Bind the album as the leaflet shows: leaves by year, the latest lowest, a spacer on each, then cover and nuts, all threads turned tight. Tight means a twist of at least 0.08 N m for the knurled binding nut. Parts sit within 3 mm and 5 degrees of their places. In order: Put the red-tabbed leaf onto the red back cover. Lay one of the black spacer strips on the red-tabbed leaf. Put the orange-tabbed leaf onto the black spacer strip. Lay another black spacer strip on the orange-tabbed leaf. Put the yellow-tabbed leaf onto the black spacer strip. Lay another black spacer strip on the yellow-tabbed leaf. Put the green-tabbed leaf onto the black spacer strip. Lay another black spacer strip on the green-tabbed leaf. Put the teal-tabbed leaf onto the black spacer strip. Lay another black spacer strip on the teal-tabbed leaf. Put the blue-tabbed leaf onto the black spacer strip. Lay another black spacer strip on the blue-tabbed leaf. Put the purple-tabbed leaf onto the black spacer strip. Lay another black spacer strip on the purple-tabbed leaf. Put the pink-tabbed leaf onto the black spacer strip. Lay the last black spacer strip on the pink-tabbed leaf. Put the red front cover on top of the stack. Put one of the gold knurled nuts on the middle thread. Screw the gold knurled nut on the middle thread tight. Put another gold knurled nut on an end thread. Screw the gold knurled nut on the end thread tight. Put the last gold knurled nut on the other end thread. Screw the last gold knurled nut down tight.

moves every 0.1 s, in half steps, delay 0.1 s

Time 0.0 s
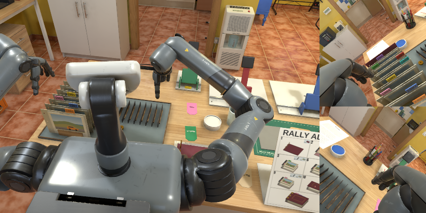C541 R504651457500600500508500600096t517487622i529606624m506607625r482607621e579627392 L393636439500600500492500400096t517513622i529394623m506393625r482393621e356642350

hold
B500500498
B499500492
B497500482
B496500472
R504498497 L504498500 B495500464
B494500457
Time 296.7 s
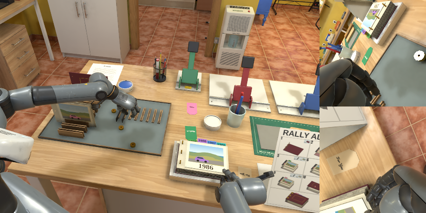C541 R569695380477531592521594473014t517532624i525562624m506562624r487541566e558638257 L467692460508594533401502517014t516468623i525438625m506439625r487460567e369635403

R498450479502496496500 L449538534
R499434484504488493500 L475528523500496500500
R500448496507478490500 L491516509
R503472508509470487500 L499506502
R504490513510468485500
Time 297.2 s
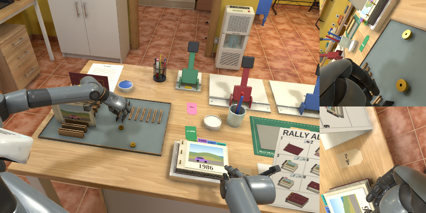C541 R568682377468529590529594480013t517532624i525562624m506562624r487541566e555626252 L457700467507594533401503512014t516468623i525438625m506439625r487460567e365638401

R503496515510468485500
R503502515510468485500
R502504514511466483500
R502504514511466483500
R504504513511468483500
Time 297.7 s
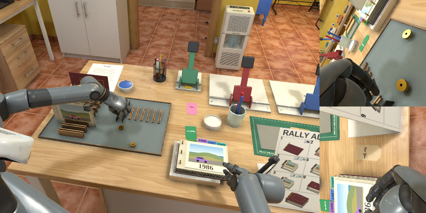C541 R568682380446528579546589500013t517532624i525562624m506562624r487541566e557633255 L457700467507594533401503512014t516468623i525438625m506439625r487460567e365638401

R503502513511470483500e506522514
R501500512512470481500e504518513
R499500511512470481500
R500500509512468481500
R501498507512470481500
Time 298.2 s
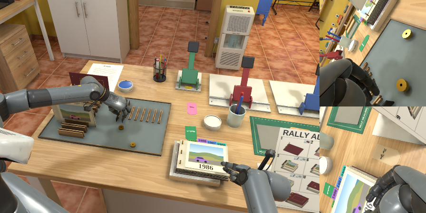C541 R568683383430531564557579524013t517532624i525562624m506562624r487541566e559640259 L457700467507594533401503512014t516468623i525438625m506439625r487460567e365638401

R501498507515470480500
R499498506515470480500
R498496504513472480500
R499494502513472480500
R498494504515472480500
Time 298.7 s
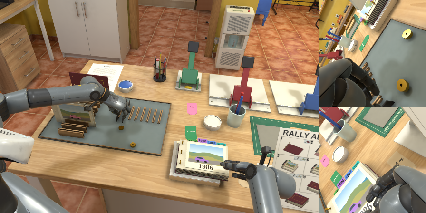C541 R568682384421539547560563549013t517532624i525562624m506562624r487541566e559646263 L457700467507594533401503512014t516468623i525438625m506439625r487460567e365638401

R495496504515470480500
R494496504513472480500
R493496505514472478500
R489496508514472478500
R487498511514472478500
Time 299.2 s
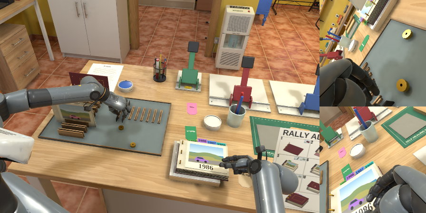C541 R566682385419550530554544572013t517532624i525562624m506562624r487541566e559650266 L457700467507594533401503512014t516468623i525438625m506439625r487460567e365638401

R486498513514474478500
R484498514514474478500
R481498515514474478500
R480500517512474477500
R477502518512474477500
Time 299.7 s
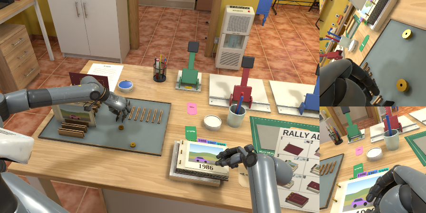C541 R562682388425564518541523588013t517532624i525562624m506562624r487541566e559653271 L457700467507594533401503512014t516468623i525438625m506439625r487460567e365638401

R476500521515474476500e501502521
R473500522515476476500
R473502522513476475500
R474502520511478479500
R480502517508484484500
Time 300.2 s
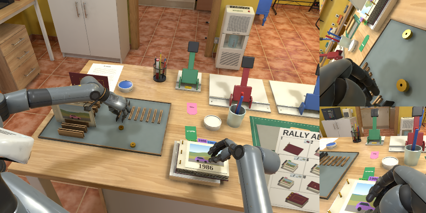C541 R556683394439579510522505597013t517532624i525562624m506562624r487541566e559655277 L457700467507594533401503512014t516468623i525438625m506439625r487460567e365638401

R488502510505490489500
R494500504505494496500
hold
hold
L501510503
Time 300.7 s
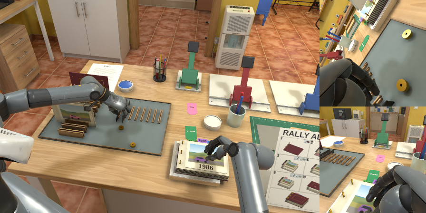C541 R553683396443582509515500599013t517532624i525562624m506562624r487541566e559656280 L457700467507594533401503512014t516468623i525438625m506439625r487460567e365638401

L502520505
L503532511499500497500
L505536512
L503534511
L504524506
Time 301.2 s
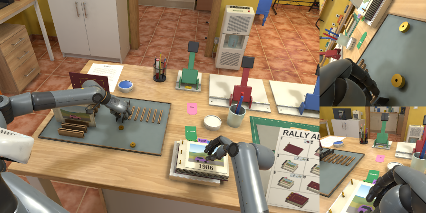C541 R553683396443582509515500599013t517532624i525562624m506562624r487541566e559656280 L458707469508594532401504512014t516468623i525438625m506439625r487460567e367641402

L501512503
hold
hold
Lt501498500i500503500m500503500
Lt501496500i500505500m500505500
L500500500500502500500i500505500m500505500
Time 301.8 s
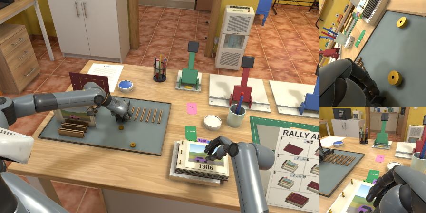C541 R553683395443582509515500599013t517532624i525562624m506562624r487541566e559656280 L458709470508594532401504512011t517467623i525440625m506440625r487460567e368643402

Lt500497501i499505500m500505500
L500500500500500500500t500497501i499505500m500505500
Lt500496500i500505500m500505500
Lt500494500
Lt501487495i500506497m500505497r500500499
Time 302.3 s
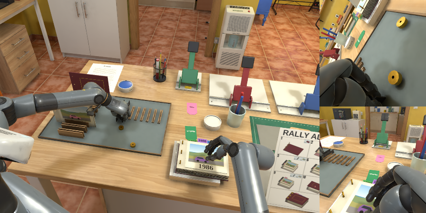C541 R553683395443582509515500599013t517532624i525562624m506562624r487541566e559656280 L458709470508594533401504513000t517464624i524446625m506447625r487460567e368643402

R499498502t500497500i500503500m500503500 L498498499t503475489i499512494m500510493r500500497
R495496504503496499500t500491500i501509500m500509500 L500494500t505467483i499517492m500515490
R489490508508492497500t500489500i501511500m500511500 L500486500t505469484r500500497
R480482517517486498500 L500472500m500516491r500500497
R474476525521480498500 L501456498r500500497e492476498
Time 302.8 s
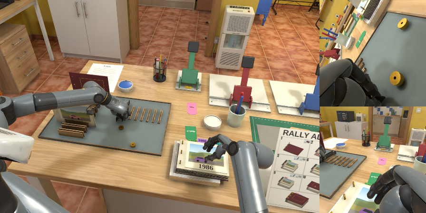C541 R552682397444582509512497599028t516525624i526570624m506570624r487541566e559656281 L458708470508594532401504513000t516460623i524447625m506447624r487460564e368643402

R471474526524478497500i500501500m500501500 L508440493500500496500i499518492r500500497e490472497
R470474527527476496500 L518434482497500492500e488476496
R471476526529476497500 L538448461495502484500r500499497e488486496
R472478524529476497500 L559464443492504476500e487498495
R475476523527476496500e489518530 L570472435490504470500e493508496
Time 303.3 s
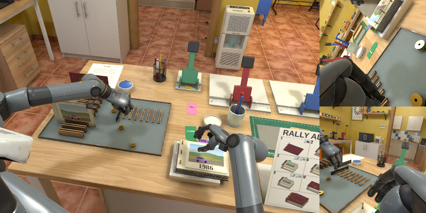C541 R544675404444581517489472595036t516521624i526573624m506573624r487541566e557661287 L465693463517594530402514514000t517460623i524447625m506448624r487459559e365637401

R476478521527474496500e487510534 L569478432491506469500i499518491r500499499e496514495
R477478519528474494500 L565478430491510469500e499518497
R477484518527476496500 L563478429490512470500e503528499
R479482519527476496500 L566474428490514470500e506528501
R478484516527476496500 L564476427490516470500e511536501
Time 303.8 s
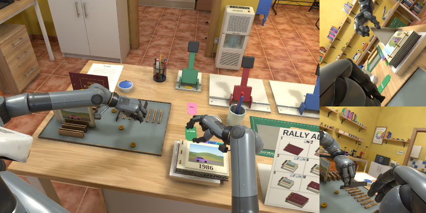C541 R538670410443578524466450580036t516521624i526573624m506573624r487541566e553665296 L484686445544587520411541519000t517460623i524447625m506448624r487458557e365641401

R479478519528476494500 L562470428490516470500
R477480518528476494500 L558472426490518470500
R477480518528476494500 L556470425493518470500
R479480519527476496500 L553468424493518470500
R478482520525478495500 L548468424493516470500
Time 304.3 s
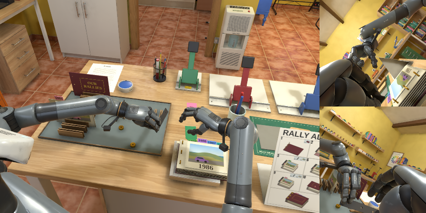C541 R532664415441574531447435554036t516521624i526573624m506573624r487541566e549667307 L501677425569572506429565527000t517460623i524447625m506448624r487458557e369653401

R477486519525480495500 L542472427495514470500e523560485
R478494516518484496500 L535484449498508479500
R483500511511490497500 L528498472499504488500
R490502506 L515504488500502496500
hold
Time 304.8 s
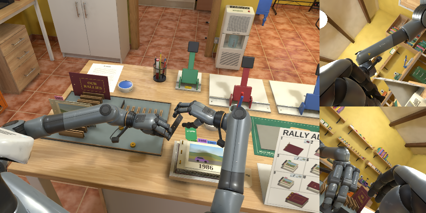C541 R526662420439571534438430534036t516521624i526573624m506573624r487541566e545665317 L511673411581558498445578531000t517460623i524447625m506448624r487458557e376666398

hold
hold
R503508499499498502500
R505520498499496502500
R505532498499494502500
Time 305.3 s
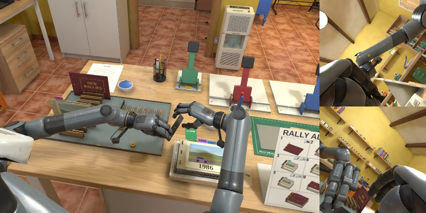C541 R526664420438571533438429534036t516521624i526573624m506573624r487541566e544665317 L511673411581558498445578531000t517460623i524447625m506448624r487458557e376667398

R502538501497492501500
R490536506
R478532511500498500500
R477526510
R483516507
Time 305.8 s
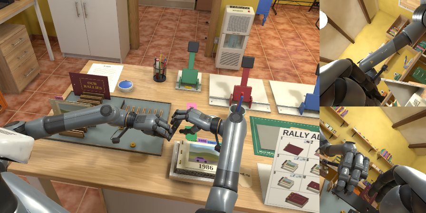C541 R524673421436571530437429532036t516521624i526573624m506573624r487541566e541666320 L511673411581558498445578531000t517460623i524447625m506448624r487458557e376667398

R490508502
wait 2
Rt500503500i500498500m500498500
Rt500505500i500496500m500495500
Rt500505500i500496500
Rt500505500i500496500m500495500
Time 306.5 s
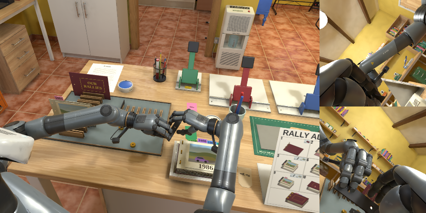C541 R522675422436571530437429532032t516523624i526571624m506571624r487541566e540668320 L511673411581558498445578531000t517460623i524447625m506448624r487458557e376667398

R500500500t500504500i500496500m500495500
Rt500504500i500496500m500495500
Rt500501500i500496500m500495500
Rt500499500i500496500m500501500
Rt500502499i500500499m500499499
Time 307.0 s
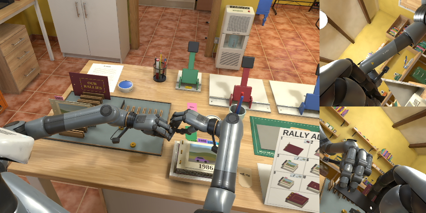C541 R522675422436571530437429532022t516527624i525566625m506565625r487541566e540668320 L511673411581558498445578531000t517460623i524447625m506448624r487458557e376667398

Rt501508499i500499500m500498499r500500499
Rt501512497i500497499m500495498r500500497
hold
Rt501509498i500495499m500494498r500500497
Rr500500497
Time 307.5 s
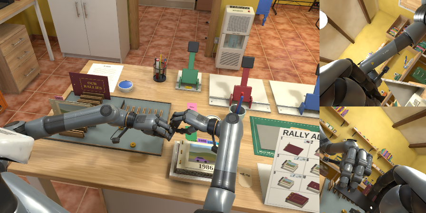C541 R522675422436571530437429532020t517529623i525565625m506565624r487541564e540668320 L511673411581558498445578531000t517460623i524447625m506448624r487458557e376667398

Rr500500497
Rr500500497 Lt506470485i498519491r500499499
hold
Rr500501497 Lt504477490i499514494m500512494
Lt501492497i500505498m500504498r500501500
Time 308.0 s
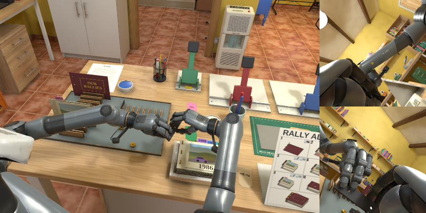C541 R522675422436571530437429532020t517528624i525565625m506565624r487541560e540668321 L511673411581558498445578531000t517460623i524447625m506448624r486457557e376667398

Lt499500500i500499500m500499500r500501501
Rr500501499 Lt500501500i500499500m500499500
Lt500501500i500498500m500498500
Lt500502500i500498500m500498500
Lt500505500i501493500m500493500r500500501
Lt500506500r500501505
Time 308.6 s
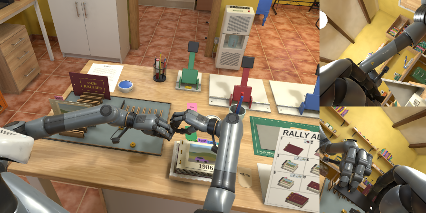C541 R522675422436571530437429532020t517528624i525565625m506564624r486542557e540668321 L511673411581558498445578531003t517464623i524444625m506445625r487458557e376667398

Lt500503500r500501505
Li500499500r500501506
Lr500501505
hold
hold
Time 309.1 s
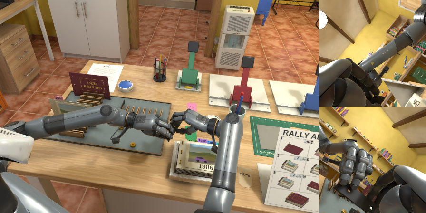C541 R522675422436571530437429532020t517528624i525565625m506564624r486542557e540668321 L511673411581558498445578531013t517468624i525438625m506439625r487460565e376667398

Lr500500501
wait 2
L488488505500500504500
L478478511501500512500
L481472519500498522500
L488472528500496531500
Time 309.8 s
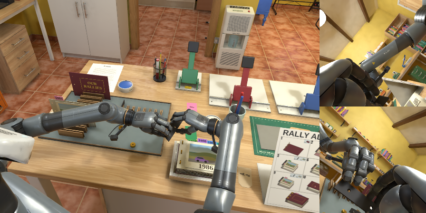C541 R522675422436571530437429532020t517528624i525565625m506564624r486542557e540668320 L509671412579561498442575531013t517468624i525438625m506439625r487460567e374663399

R504502497498498495500 L496474534501496537500e510390528
R505504494497496489500 L502478535502496539500
R505508489496492482500 L507480535500496538500
R505510487493490474500 L509482536500494538500
R507512486493488470500e512472504 L511482535502494539500
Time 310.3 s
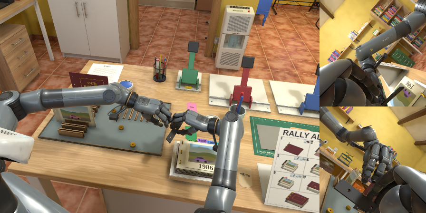C541 R523676420441576527431435531020t517528624i525565625m506564624r486542557e541666321 L508665420555583499420553529013t517468624i525438625m506439625r487460567e379638406

R508514484493488470500e512472504 L513484531502496539500
R508514484493488470500 L515486532500496538500
R508516484491488469500 L517486533500496538500
R506518483490488470500 L518486531501496537500
R506518485492488471500 L517486529502496535500
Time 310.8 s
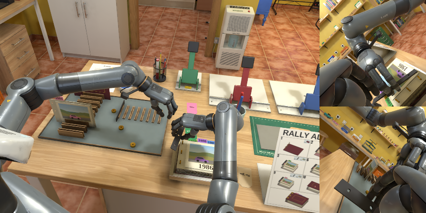C541 R526680416463592515412460526020t517528624i525565625m506564624r486542557e544660322 L510662429522598499406521526013t517468624i525438625m506439625r487460567e396626407

R508520484493488470500 L513490523503496529500
R506524483493488470500 L508492515502498519500
R504528484492490471500 L503498508502498510500
R502528487494490477500
R502524492497494485500
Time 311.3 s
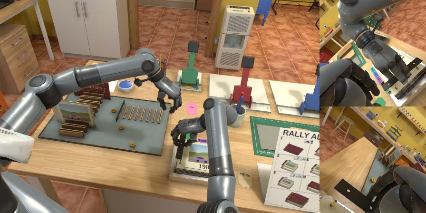C541 R529687411488599506403487518020t517528624i525565625m506564624r486542557e544657322 L513660434500600500403500524013t517468624i525438625m506439625r487460567e412621404

R501516498
R501508498499500497500
hold
hold
hold
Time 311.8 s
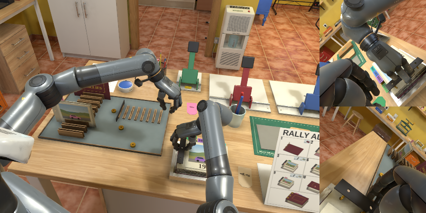C541 R529691410495600503401495516020t517528624i525565625m506564624r486542557e544658322 L513660434500600500403500524013t517468624i525438625m506439625r487460567e412620404

R499504502497498501500
R499510502496496500500
R499512502496496500500
R501510503496498500500
R500508500
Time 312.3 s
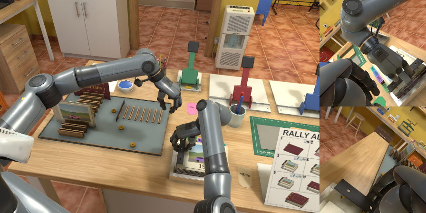C541 R529693410495600500401495514020t517528624i525565625m506564624r486542557e543657324 L513660434500600500403500524013t517468624i525438625m506439625r487460567e412620404

R500508500
R500510500
R498508499
hold
hold
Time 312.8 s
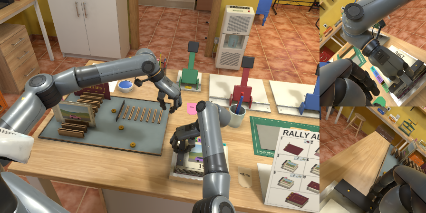C541 R529695410495600500401495513020t517528624i525565625m506564624r486542557e542658325 L513660434500600500403500524013t517468624i525438625m506439625r487460567e412620404

R500500500t500509498m500496499
hold
R500502500 L497498501498500499500
R500506500 L486498502497496496500
R500510500t500507498i500497499m500497499 L468500506494492495500
